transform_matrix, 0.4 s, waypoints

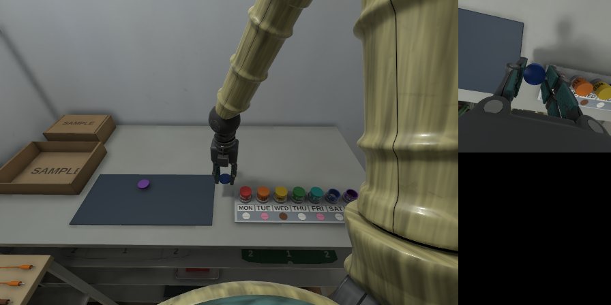R 566 -219 96, 0 1 -100, -51 -86 -1, 38. Base. Head -24 42. Camera 126 -35 638, 67 -31 -67, -41 -91 0
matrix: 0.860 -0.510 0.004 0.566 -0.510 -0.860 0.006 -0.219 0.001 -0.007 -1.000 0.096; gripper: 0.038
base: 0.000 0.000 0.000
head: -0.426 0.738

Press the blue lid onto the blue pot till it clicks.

matrix: 0.860 -0.511 0.001 0.492 -0.511 -0.860 -0.001 -0.349 0.002 0.000 -1.000 0.095; gripper: 0.000
head: -0.423 0.738
